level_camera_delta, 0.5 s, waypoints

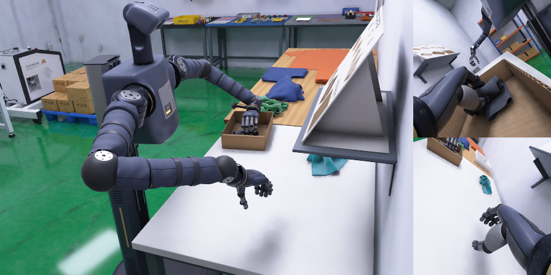R 90 668 960, 12 98 13, 67 -17 73, 52, tips 15 13 125, 21 80 125, 4 80 125, -13 81 122, -27 83 109. L 125 732 1568, -17 77 -62, 21 64 74, 14, tips 15 -29 125, 21 -59 127, 3 -58 127, -13 -55 122, -29 -58 110. Base. Camera 1575, -3 42 91, 100 8 0

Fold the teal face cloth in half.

R500500500500500500499t500500500i500500500m500500500r500500500l500500500 L502499505500500500517t500506499i500489498m501488498r500485499l501486499 B500500500
